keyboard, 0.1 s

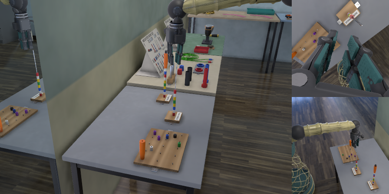R 139 410 1275, 0 100 0, 97 0 25, 22. Camera 744, 0 43 90, 100 -1 0

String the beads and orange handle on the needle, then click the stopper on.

> a5 f14 s20 q1
